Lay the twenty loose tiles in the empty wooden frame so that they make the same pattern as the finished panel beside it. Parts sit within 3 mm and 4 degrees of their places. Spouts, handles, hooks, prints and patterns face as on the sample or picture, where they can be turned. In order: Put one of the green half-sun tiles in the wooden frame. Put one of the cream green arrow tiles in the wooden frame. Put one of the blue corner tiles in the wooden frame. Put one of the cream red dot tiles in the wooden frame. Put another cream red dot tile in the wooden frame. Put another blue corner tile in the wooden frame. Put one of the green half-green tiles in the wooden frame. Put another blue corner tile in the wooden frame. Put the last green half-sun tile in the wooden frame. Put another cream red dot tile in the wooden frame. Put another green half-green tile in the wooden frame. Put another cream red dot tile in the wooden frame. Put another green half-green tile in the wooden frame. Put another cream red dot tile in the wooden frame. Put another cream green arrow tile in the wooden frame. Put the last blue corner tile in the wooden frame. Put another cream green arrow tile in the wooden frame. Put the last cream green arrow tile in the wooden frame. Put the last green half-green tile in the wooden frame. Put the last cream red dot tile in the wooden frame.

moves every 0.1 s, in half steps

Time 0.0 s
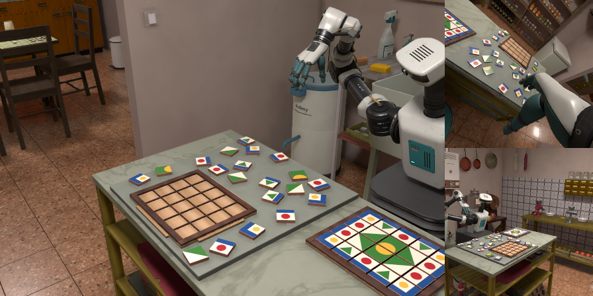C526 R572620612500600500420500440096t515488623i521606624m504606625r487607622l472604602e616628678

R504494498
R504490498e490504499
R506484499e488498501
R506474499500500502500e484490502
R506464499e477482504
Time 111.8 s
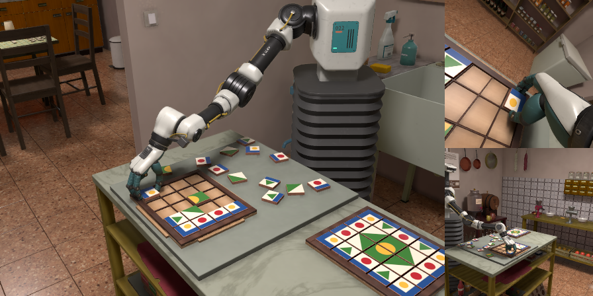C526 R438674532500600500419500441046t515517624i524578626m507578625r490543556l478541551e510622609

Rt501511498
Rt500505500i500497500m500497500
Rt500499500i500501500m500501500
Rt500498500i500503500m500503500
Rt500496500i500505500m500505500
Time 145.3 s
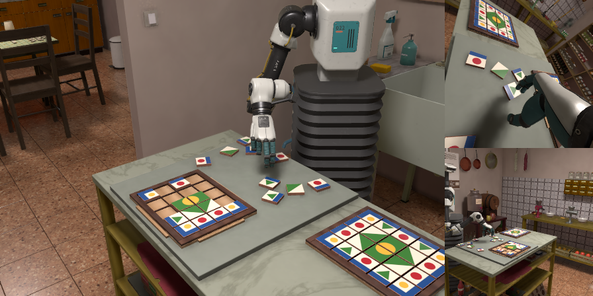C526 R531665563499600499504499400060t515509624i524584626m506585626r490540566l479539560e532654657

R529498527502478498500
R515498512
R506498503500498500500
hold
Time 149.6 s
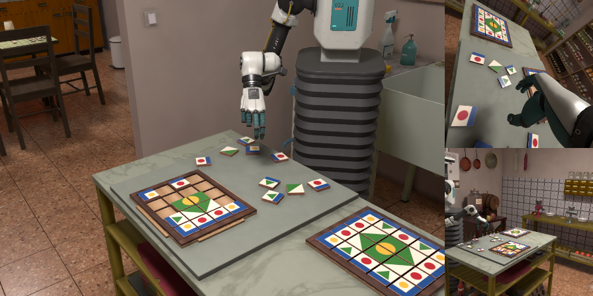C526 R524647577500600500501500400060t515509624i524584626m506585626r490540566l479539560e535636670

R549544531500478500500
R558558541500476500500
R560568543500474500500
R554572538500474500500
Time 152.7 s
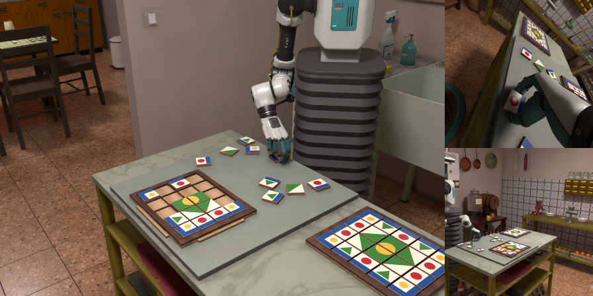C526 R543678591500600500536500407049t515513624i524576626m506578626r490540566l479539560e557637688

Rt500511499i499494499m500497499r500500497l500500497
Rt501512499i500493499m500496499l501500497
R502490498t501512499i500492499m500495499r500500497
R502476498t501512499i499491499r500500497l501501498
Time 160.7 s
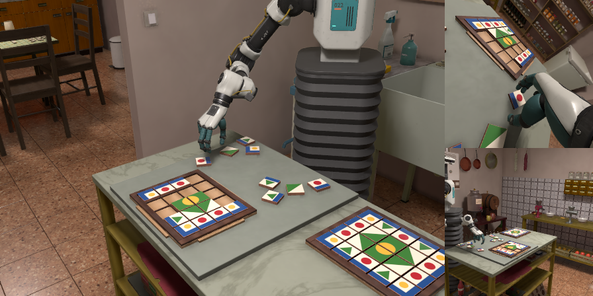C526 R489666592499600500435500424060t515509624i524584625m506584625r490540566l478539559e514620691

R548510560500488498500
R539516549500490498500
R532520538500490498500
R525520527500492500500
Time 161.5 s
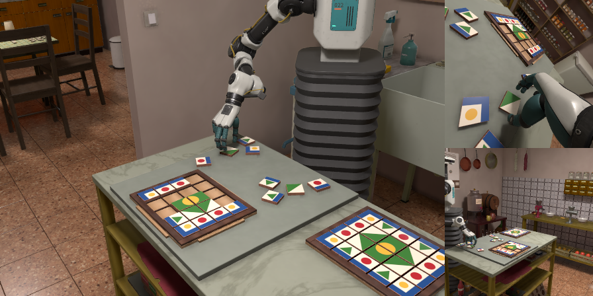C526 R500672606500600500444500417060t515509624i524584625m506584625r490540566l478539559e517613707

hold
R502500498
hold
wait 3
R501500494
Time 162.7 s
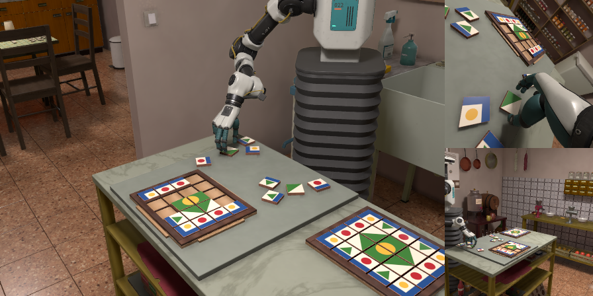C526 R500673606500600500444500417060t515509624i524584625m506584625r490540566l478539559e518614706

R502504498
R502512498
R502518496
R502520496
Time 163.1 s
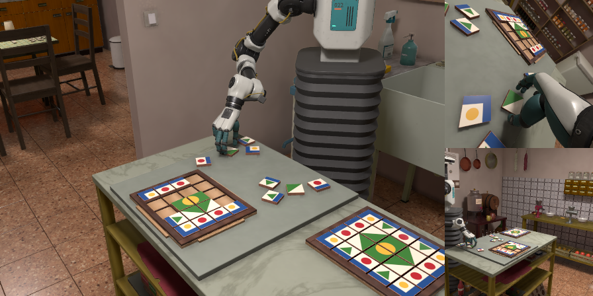C526 R500675606500600500444500417060t515509624i524584625m506584625r490540566l478539559e521616706

R502516498
R502510498
R502504498
hold
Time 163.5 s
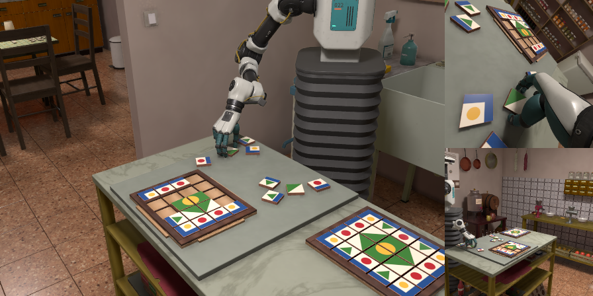C526 R500678606500600500444500417060t515509624i524584625m506584625r490540566l478539559e524618705

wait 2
Rt500506500i500494500m500495500
hold
Rt500505500i500494500m500495500
Rt500504500i500495500m500496500
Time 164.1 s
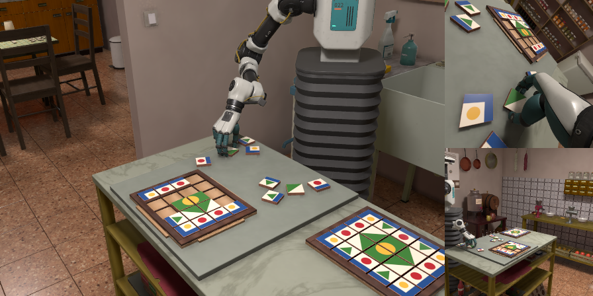C526 R500678606500600500444500417050t515514624i524579625m506579625r490540566l478539559e524618706

Rt500504500m500496500
Ri500499500m500499500r500500499
Rt501508499i499498500m500499500r500500497l501500498
Rt501512499i499496500m500497499
R500490496m500496499r500500497l501501497
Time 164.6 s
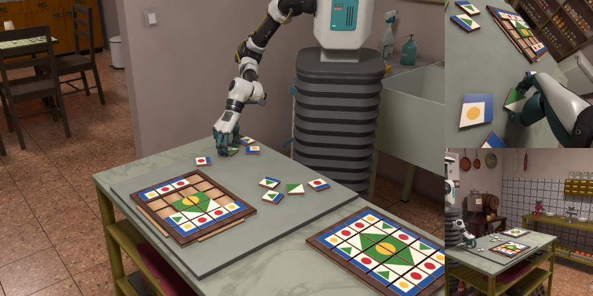C526 R500678606500600500444500417047t515516624i523578625m506578625r490540564l479539558e524618706

R502476496t501511499i500493499m500494499r500500497
R499462492500502500500i500492499m500493499r500500497l500500498
R496458485500504500500r500500497l500500498
R489460469500506500500t500512498i499493499r500500497l500500498
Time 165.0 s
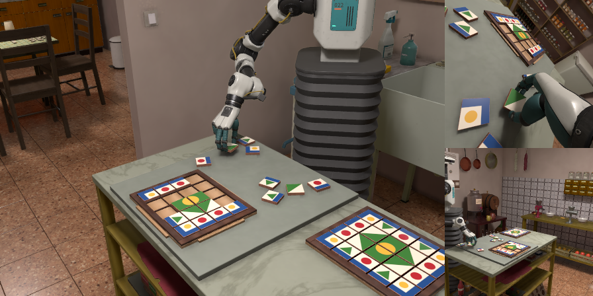C526 R499672605500600500443500418046t515516625i524577625m507577625r490540560l479540555e518615705

R481466452500510500500
R473472433500512500500i499494499r500501497l500501498
R465478418502512500500
R460486407502510500500
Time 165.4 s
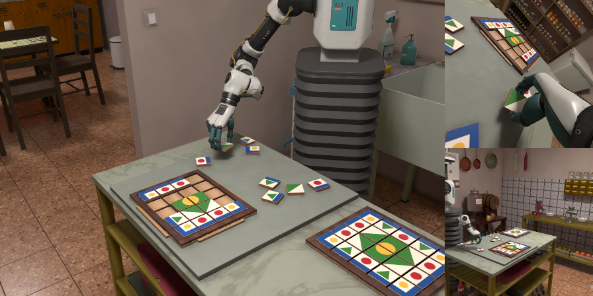C526 R494667593500600500437500422046t515516624i524577625m507577625r490541557l478541552e519622692

R459492399500510500500t501512499r499501499l500501499
R457496399500512502500
R457496397500512502500
R457496399500512502500r500502499
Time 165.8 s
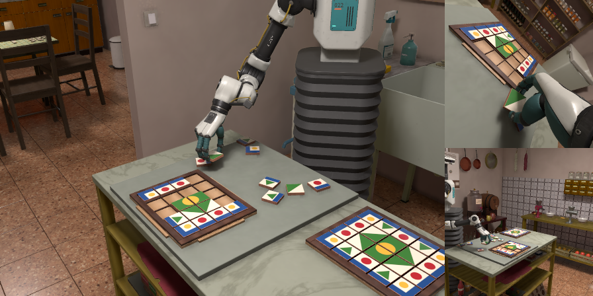C526 R486666576500600500432501426046t515516625i524577625m507577625r490542556l478542551e524632667

R457496399500512502500
R456498403500512502500
R460498407498510502500
R463498419498510502500
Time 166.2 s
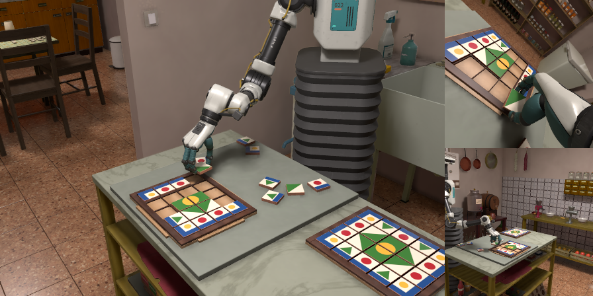C526 R477666556500600501427501432046t515516625i524577625m507577625r490543556l478542551e527630642

R467502430500512502500
R474508445500512502500
R481514456498510502500
R485518468498508502500
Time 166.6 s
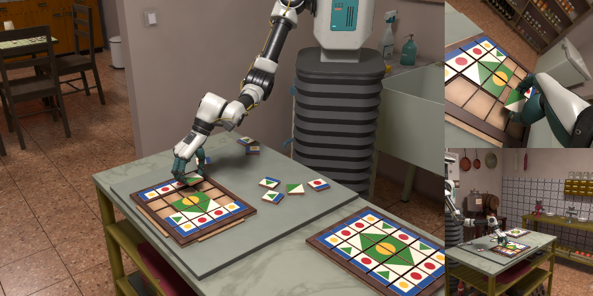C526 R470668541501600501422501438046t515516625i524577625m507577625r490543556l478542551e529624626

R488516477500508502500
R494512485
R497506492
R500502496498502500500
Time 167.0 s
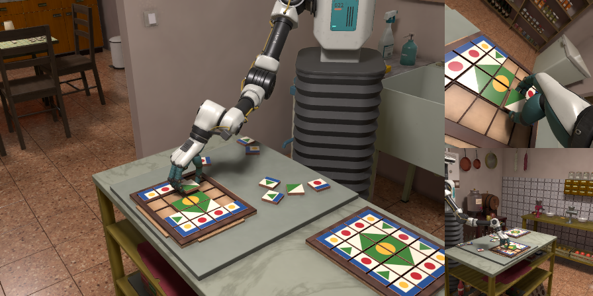C526 R468672537500600501420501441046t515516625i524577625m507577625r490543556l478542551e529621621

R500498498
hold
R502496502
hold
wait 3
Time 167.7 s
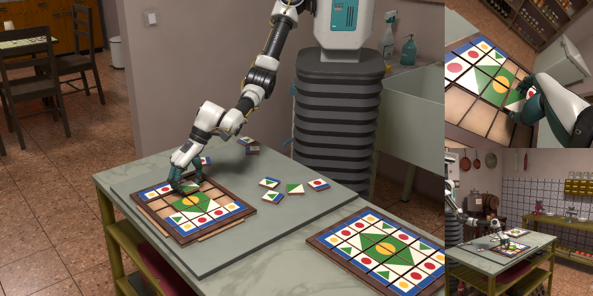C526 R468672536500600500419500441046t515516625i524577625m507577625r490543556l478542551e529620620

R501494506
hold
hold
hold
R504500500
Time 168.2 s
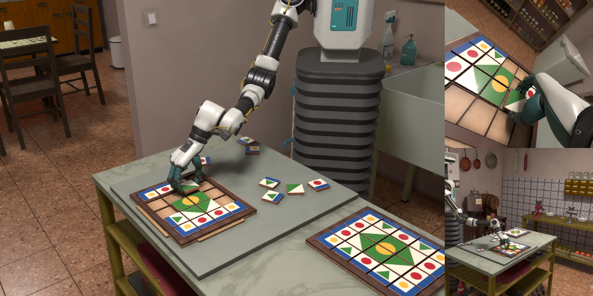C526 R468672537500600500419500441046t515516625i524577625m507577625r490543556l478542551e529621621

R504506500500502500500
R504510502t502513498m499495499
R502508502
R502504502
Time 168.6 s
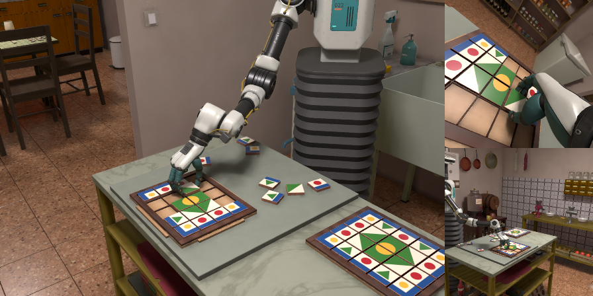C526 R468674537500600500419500442046t515516625i523577625m506577625r490543556l478542551e530621620

R502500500500500502500
hold
hold
hold
Rt500506499i500497500m500497499
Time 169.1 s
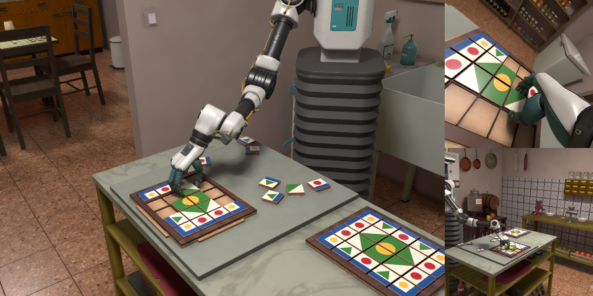C526 R468675537500600500419500442046t516516625i523577625m506577625r490543556l478542551e530621620

Rt500499500i500499500m500499500
Rt500498500i500502500m500502500
Rt500496500i500504500m500505500
R502496502t500494500i500507500m500507500r500499502l500499501
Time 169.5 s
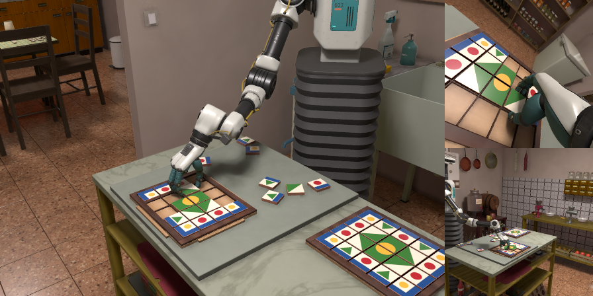C526 R468675537500600500419500442051t515513625i523579625m506580625r490543556l478542551e530621620

Rt500495500i500505500r500496503l501498505
Rt500498500r500499505l500499503
Rr500499503l501498503
R504488502r500501505l501498503
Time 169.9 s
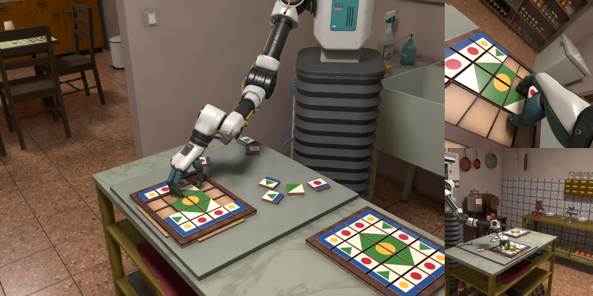C526 R468675537500600500419500442060t515509625i524584625m506585625r490541560l478540555e530621620

R504474502
R503460506500494500500
R502456514500486500500r500500502l500500501
R505462527500476500500l500500501
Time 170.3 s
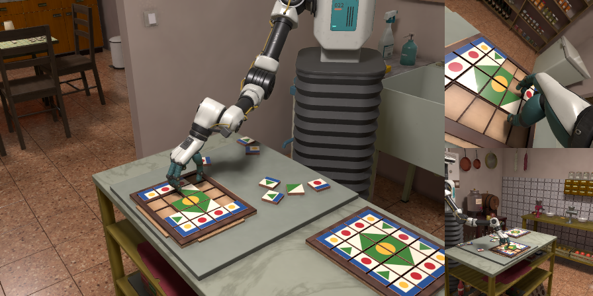C526 R468669538500600500421500439060t515509625i524584625m506585625r490541564l479538558e528622623

R510476541500466500500
R512486558500462500500r500499501l500501501
R513492570500460500500
R516494578500460498500
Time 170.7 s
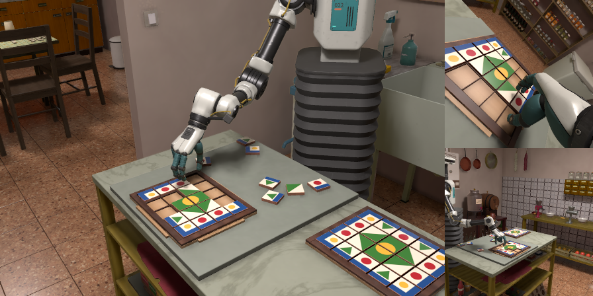C526 R470666548499600500438500421060t515509625i523584625m506585625r490540566l478539559e523626638

R517496584500460498500
R519496589500460500500
R517496588500460500500
R517496586500460498500
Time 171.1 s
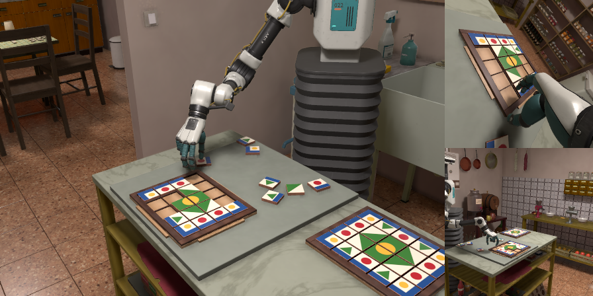C526 R472666563499600500459500409060t515509625i523584625m506585625r490540566l478539559e511624663

R515498580500462498500
R515502570500462498500
R512510560500462498500
R511516549500464498500
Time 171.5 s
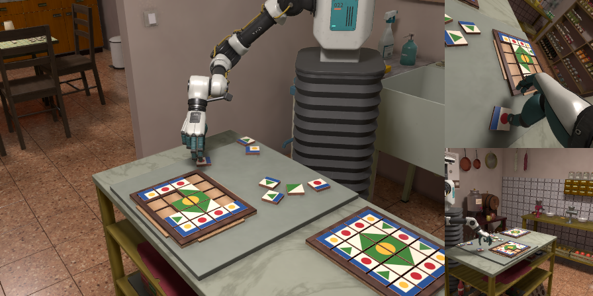C526 R476667580500600500489500401060t515509625i523584625m506585625r490540566l478539559e499609681

R508518539500466500500
R507518531500472500500
R504516523500478500500
R502512514500484498500
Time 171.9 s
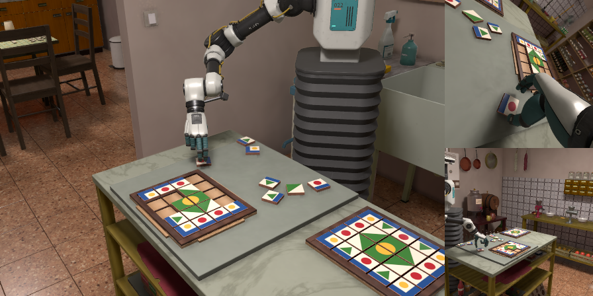C526 R477670586499600500507500400060t515509625i523584625m506585625r490540566l478539559e494601685

R503508508500490500500
R504504504
hold
hold
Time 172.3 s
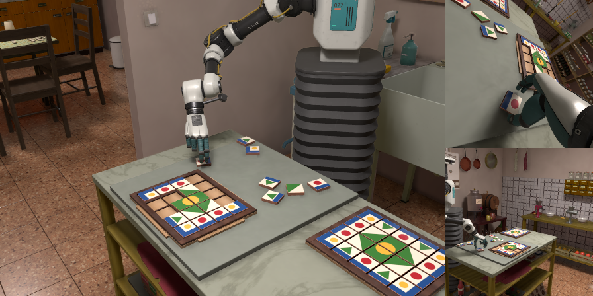C526 R477673588500600500514500401060t515509625i523584625m506585625r490540566l478539559e494601685

R502498500
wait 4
R502498496
hold
hold
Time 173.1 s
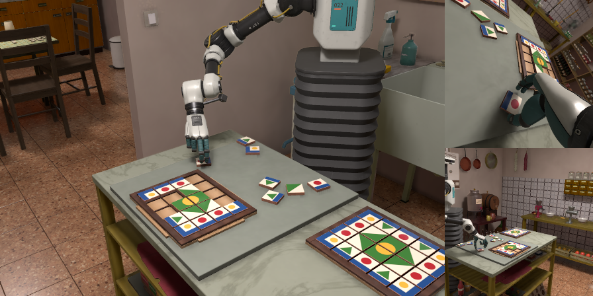C526 R477673588500600500513500401060t515509625i523584625m506585625r490540566l478539559e494601685

hold
R502504498500498500500
R504512498
R504518498
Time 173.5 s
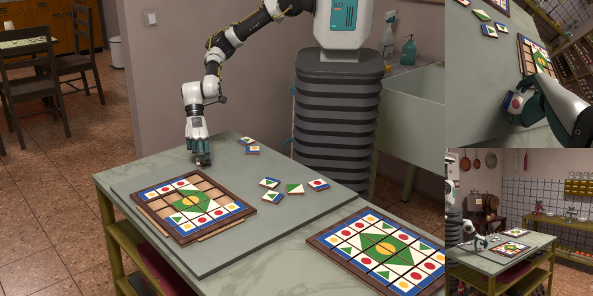C526 R477674588500600500514500401060t515509625i523584625m506585625r490540566l478539559e495603685

R502518500
R502514500
R502508500
R502504498
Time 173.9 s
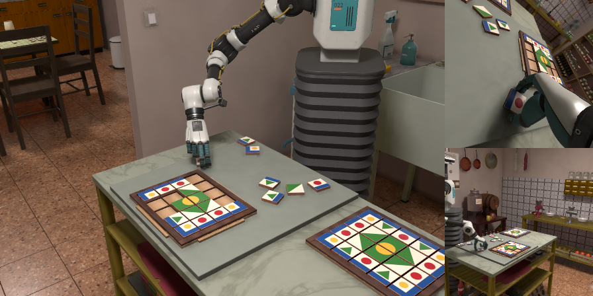C526 R477678588500600500514500401060t515509625i523584625m506585625r490540566l478539559e498607684

hold
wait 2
Rt500510500i500495500m500495500
hold
Rt500504500i500495500m500495500
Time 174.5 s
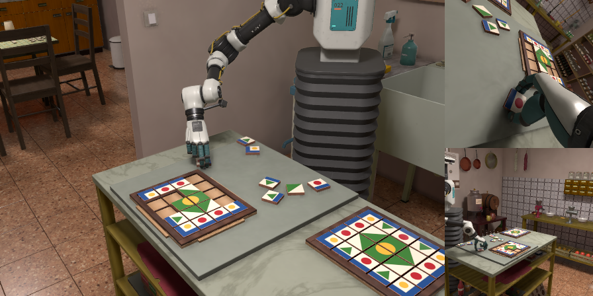C526 R477678588500600500514500401053t515513625i523582625m506582625r490540566l478539559e498607684

Rt500504500i500495500m500495500
Rt500499500i500499500m500495500
Rt500504500i500499500m500499500
Rt500509499i500498500m500498499r500500497l501500498
Rt501513498i500495500m500497499
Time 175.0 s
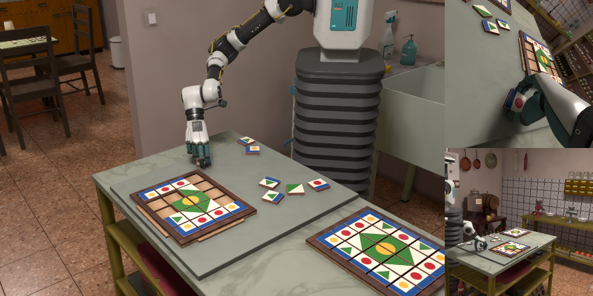C526 R477678588500600500514500401047t515516625i524578625m506578625r490540564l479539558e498607684

R502490500r500500497l501500497
R502474498t501512498i499493499m500493499r500500497
R503462492500498500500i499492499r500500497l501500498
R506456483500492500500r500500497l500500498
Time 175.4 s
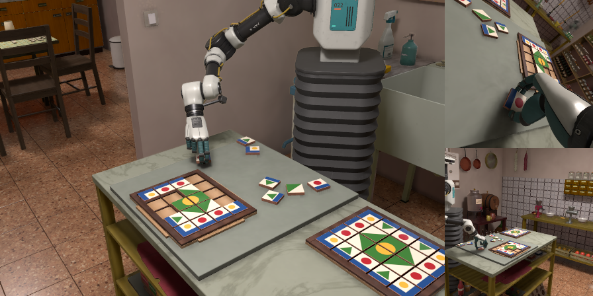C526 R477674587500600500515500401046t515517624i523578626m506578625r490540561l479539556e496603684

R510460467500488500500t500512498r500500497l500500498
R512464447500484500500
R516474429502482498500i500494499r500501498l500501498
R518478411500480500500
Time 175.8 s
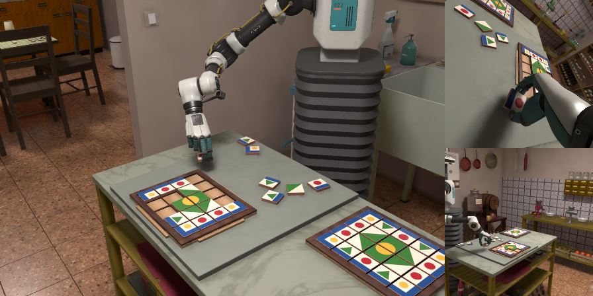C526 R479667576500600500526500403046t515517624i524578625m506578625r490540558l479540553e497609676

R521484400500478500500
R524490392500478500500r499501498l500501499
R526494392500480500500
R523496400500480502500
